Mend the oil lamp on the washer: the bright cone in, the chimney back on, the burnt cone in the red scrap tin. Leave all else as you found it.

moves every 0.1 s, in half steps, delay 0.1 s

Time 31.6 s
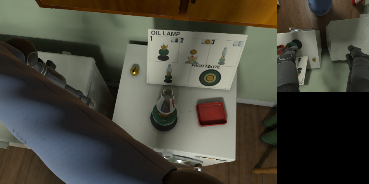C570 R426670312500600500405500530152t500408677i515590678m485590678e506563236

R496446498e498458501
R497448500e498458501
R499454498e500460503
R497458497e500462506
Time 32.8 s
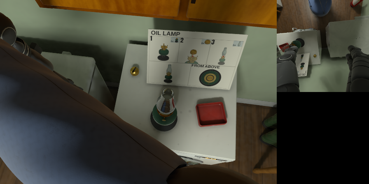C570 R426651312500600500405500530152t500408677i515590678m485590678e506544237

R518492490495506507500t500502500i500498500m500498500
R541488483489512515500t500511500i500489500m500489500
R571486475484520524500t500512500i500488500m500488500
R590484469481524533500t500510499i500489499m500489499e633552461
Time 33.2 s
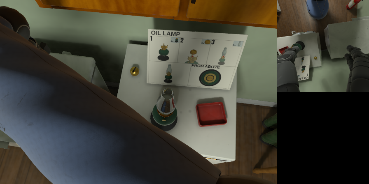C570 R434649309490599493408493538140t500418677i515580679m485580679e520549234

R597482468479526537500t500508499i500490499m500490499e638552443
R594480465482524537500t500506500i500489500m500489500e636560437
R587480466485522537500t500506500i500488500m500488500e635574435
R586482467486520536500t500506500i500488500m500488500e629584432
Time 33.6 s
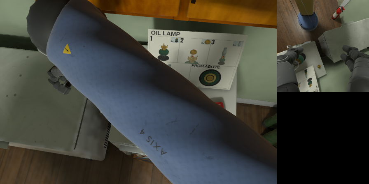C570 R454645303462591486420476555118t500427677i515567678m485567678e550561220

R586486467488518537500t500507500i500488500m500488500e621590426
R589488468490516538500t500508500i500489500m500489500e613592417
R591488468493516538500t500509500i500495500m500495500e604594412
R594496471495516539500t500509500i500496500m500496500e597600407
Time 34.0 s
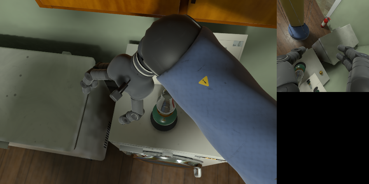C570 R473642296438577486437460566096t500436677i515554678m485554678e574580202

R598504475497514540500t500509500
R602516483500512540500t500499500i500497500m500497500
R600526490500514537500t500507500i500491500m500491500
R596540501488516526500t500503500i500499500m500499500
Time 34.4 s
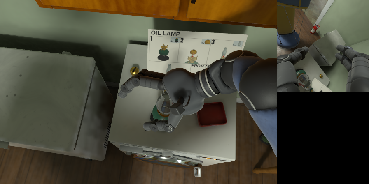C570 R494644293418556493457446572086t500442677i515551678m485551678e590602183

R590548509475516514500t500504500e514532485
R579558521468518509500t500502500e501514507
R571566526468518509500e500524518
R566576530470520511500t500501500e498540525
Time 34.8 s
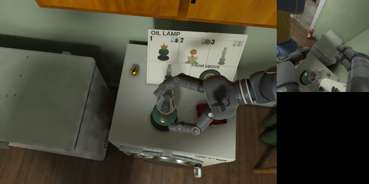C570 R513657297412547494472459587082t500446677i515551678m485551678e592609182

R562578534471520512500
R557582535471522515500
R553582536472524517500
R551582537473524518500
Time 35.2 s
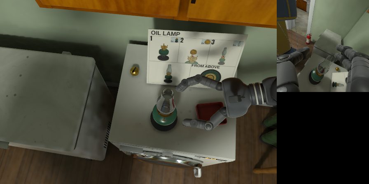C570 R526674305407536499490477597082t500447677i515551678m485551678e593622186

R551580537475526520500
R544578536476526521500e502586499
R532574530479526521500e505584482
R504552520485520516500
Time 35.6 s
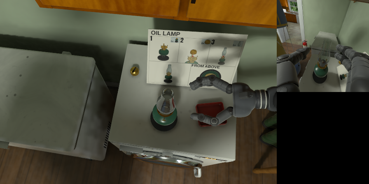C570 R536691314403522510509495599082t500447677i515551678m485551678e594639186

R482528510491516511500
R478508506497510505500
hold
hold
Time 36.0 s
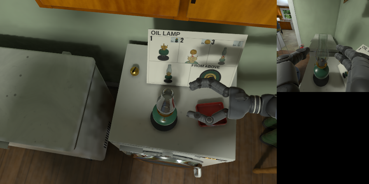C570 R534695315403518516516500599082t500447677i515551678m485551678e594648183

hold
hold
hold
hold
R493494498
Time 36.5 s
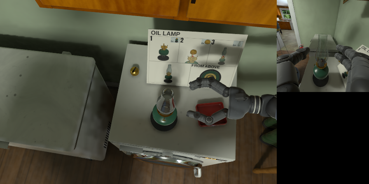C570 R534695315403518516516500599082t500447677i515551678m485551678e594648183

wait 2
R497496497
hold
R489496499t500507500i500493500m500493500
R473498502t500512500i500488500m500488500
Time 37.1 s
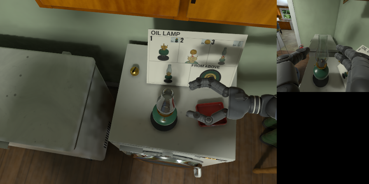C570 R534694315403518516516500599082t500447677i515551678m485551678e594649182

R456500507t500512500i500488500m500488500
R437500510t500502500i500498500m500498500
R428500512t500506499i500495500m500495500
R433498511t500501500i500499500m500499500
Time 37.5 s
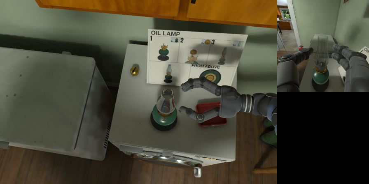C570 R524695317403518516516500599062t500457677i515541678m485541678e593653184

R446498508t500506499i500495499m500495499
R459496504t500501500i500499500m500499500
R474496501t500505499i500496499m500496499
R486496499t500499500i500500501m500500501
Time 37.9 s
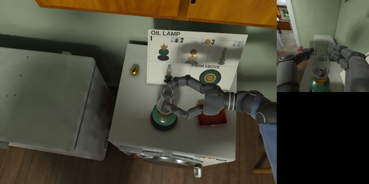C570 R513695319403518516516500599054t500462676i515538678m485538678e592657185

hold
Rt500498501
Rt500504501i500495500m500495500
hold
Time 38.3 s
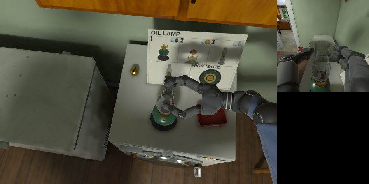C570 R513695319403518516516500599053t500462677i515537678m485537678e592657185

Rt500505500i500494500m500494500
Rt500506500i500494500m500494500
Rt500506500i500494500m500494500
Rt500501500i500494500m500499500
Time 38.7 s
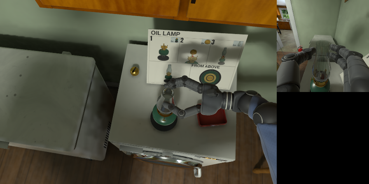C570 R513695319403518516516500599041t500467677i515530678m485532679e592657185

Rt500503499i500498499m500497499
Rt500508497i500496498m500494498
Rt500513496i500493497m500490497
Rt500514496i500491498m500489497
Ri500491498
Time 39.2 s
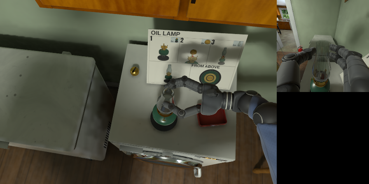C570 R513695319403518516516500599039t500468676i515529678m485531678e592657185

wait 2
R499488498
R499478498
R496468498
R496464498
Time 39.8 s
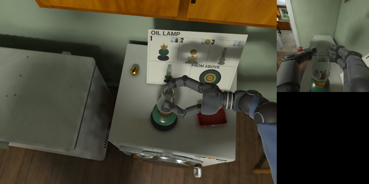C570 R513692319403518516516500599039t500468676i515528678m485531678e593656185

R496464498e501484502
R496468498
hold
R496492498
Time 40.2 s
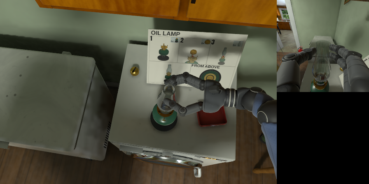C570 R513686319403518516516500599039t500468676i515528678m485531678e593654184

hold
hold
R502478493501504502500
R511462482501510502500
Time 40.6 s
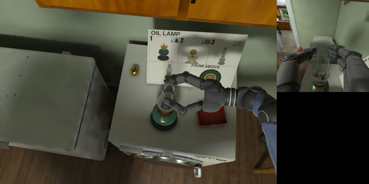C570 R513686319403517516516500599039t500468676i515528678m485531678e594654183

R535468458500516500500
R557482437502518499500
R570492425500520500500e522494380
R572500424500522500500
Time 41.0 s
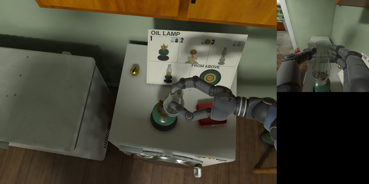C570 R522681310405518528528500596039t500468676i515528678m485531678e599654162

R569518427500522500500
R563540432500522500500
R547566448501522502500
R531586465501522502500
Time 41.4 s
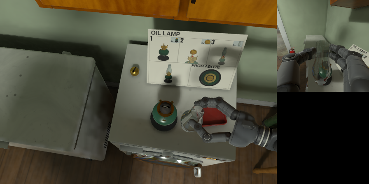C570 R537687296411518543544500590039t500469676i515528678m485531678e600653138

R513598481500522500500
R501602492500522500500
R495604494500522500500e496520480
R496604495500522500500
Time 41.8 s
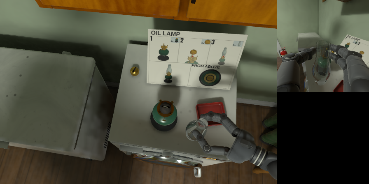C570 R540708293419517556557500582039t500469676i515528678m485531678e600658131

R496600495502522499500
R493596495500522500500
R495580497500514500500
R496562498500506500500
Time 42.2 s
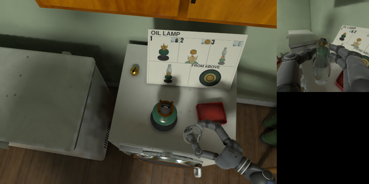C570 R540729293428517568569500573039t500469676i515528678m485531678e598664130

R497542500
R497526500499502498500t500509498i500493498m500492498
R496510498t500503499i500498499m500497499
Rt500499500i500501500m500501500
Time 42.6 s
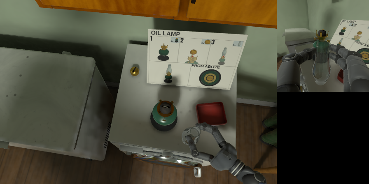C570 R540738293429517569570500572039t500468677i515529678m485531678e598667131

Rt500498500i500502500m500502500
Rt500497500i500503500m500503500
Rt500496500i500504500m500504500
Rt500495500i500506500m500504500
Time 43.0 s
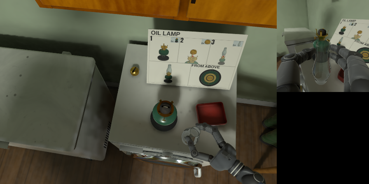C570 R540738293430517569570500571045t500465677i515532678m485534678e598667131

Rt500497500m500502500
hold
hold
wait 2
R497474500
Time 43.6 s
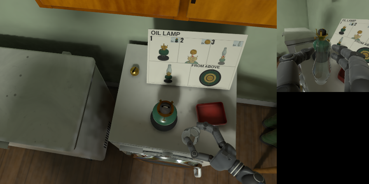C570 R540738293430517569570500571053t500462677i515537678m485537678e598667131

R497448500
R499422498e507462486
R494410500502502499500
R479420513502514496500
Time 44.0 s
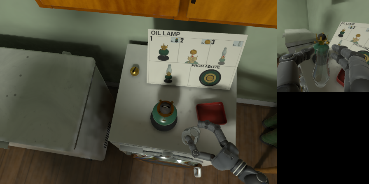C570 R540727293430517569570500571053t500462677i515537678m485537678e599660128

R459448526501526492500
R448472535499538487500
R444490539498546486500
R442496540498550486500
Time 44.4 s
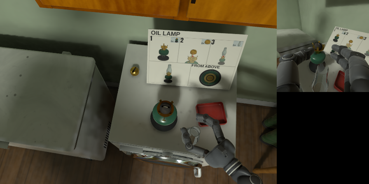C570 R532717299447522582583495555053t500462677i515537678m485537678e599659127

R444498539498550486500
R442496537497550487500
R442498537495548488500
R444498539495548488500e481578591
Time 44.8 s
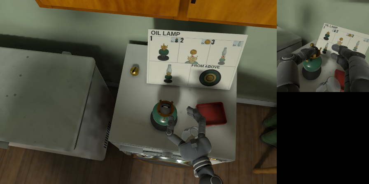C570 R522717308481527594597488523053t500462677i515537678m485537678e597671138

R446498539495548488500e471582610
R445498537494546490500e463580628
R453506531493538492500
R463520522495526494500
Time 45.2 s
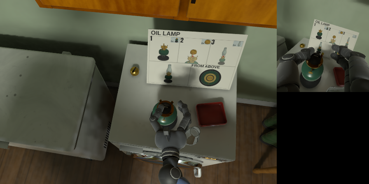C570 R512717316513532594598482493053t500462677i515537678m485537678e590687162

R479520510497516497500
R491512502
hold
hold
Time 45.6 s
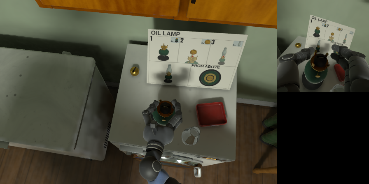C570 R510721318522533592597480484053t500462677i515537678m485537678e586693168

R494498500
hold
R496500498
R496512498499504498500
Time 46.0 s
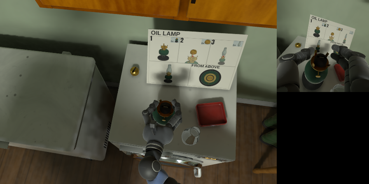C570 R509721318522533592597480484053t500462677i515537678m485537678e586694168

R496524498499506498500
R496530501
R497528500502504499500
R496522498502502499500
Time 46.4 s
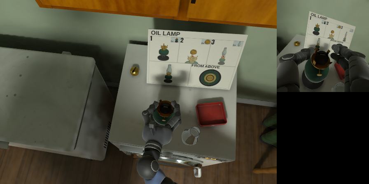C570 R510726319525534591596479481053t500462677i515537678m485537678e583699171

R496516498
hold
hold
hold
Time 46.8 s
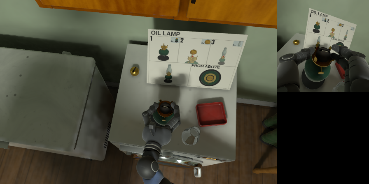C570 R510729318526533591596479481053t500462677i515537678m485537678e582700171

R496498498t500505500i500495500m500494500
hold
Rt500505500i500495500m500494500
Rt500505500i500495500m500500499
Rt500505500i500495500
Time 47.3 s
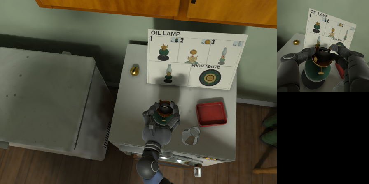C570 R510729318526533591596479480044t500467677i515532678m485534679e582700171

Rt500505498i500497499m500494498
Rt500512496i500492497m500486497
Rt500518493i500487496m500480495
Rt500517494i500489497
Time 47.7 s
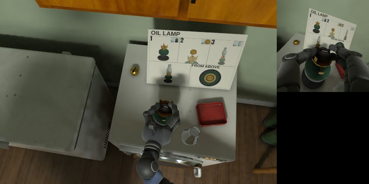C570 R510730319526533591596479481036t500471676i515525676m485534678e582700171

Rt500516495m500479495
Rt500510498i500501501m500483497
Rt500508498i500503501m500484497
Rt500507498i500503501m500485497
R496496498t500506499i500504501m500488498
